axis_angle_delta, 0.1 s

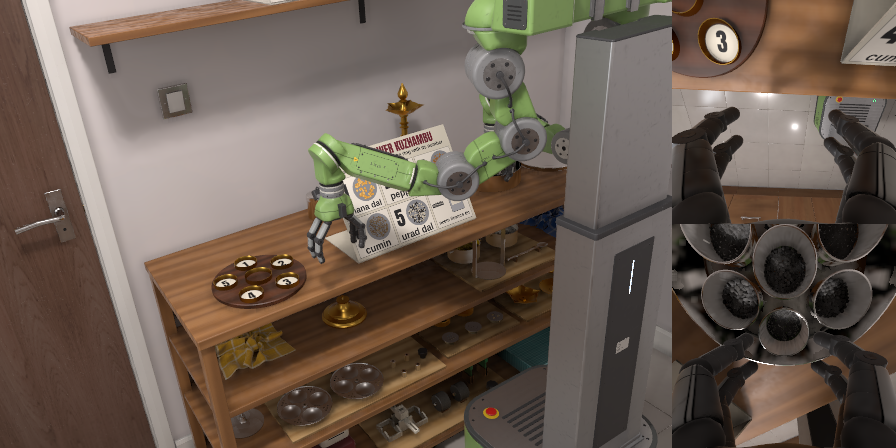R 467 -171 54, -1 0 -100, -58 -81 0, 66, tips 18 -41 147, 18 41 146, -18 41 147, -18 -41 147. L 278 525 121, 0 0 -100, 1 -100 0, 99, tips 18 58 147, 18 -58 147, -18 -58 146, -18 58 146. Base. Camera -952 1180 883, 79 -42 -45, -51 -86 -9

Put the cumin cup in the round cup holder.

right position: 0.0 -0.1 -1.2; rotation: 0.28 -0.96 -0.03 0.2; gripper: 6.6; thumb: 0.0 0.0 0.0; index: 0.0 0.0 0.0; middle: 0.0 0.0 0.0; ring: 0.0 0.0 0.0
left position: 0.0 0.0 0.0; gripper: 10.0; thumb: 0.0 0.0 0.0; index: 0.0 0.0 0.0; middle: 0.0 0.0 0.0; ring: 0.0 0.0 0.0
base: 0.0 0.0 0.0
